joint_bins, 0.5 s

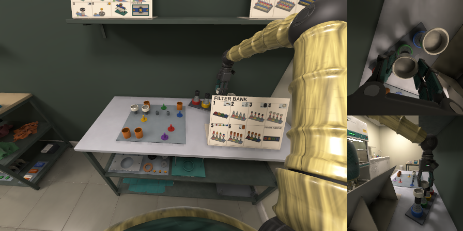R joints 132 28 4 69 -24 -62 89, 871 -539 181, 0 0 -100, -99 11 0, 54. Torso joints 636. Base. Head -13 40. Camera 133 -20 644, 75 -17 -64, -22 -98 0

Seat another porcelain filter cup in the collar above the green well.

126 130 130 129 125 131 130 111 127 128 128 128 128 128
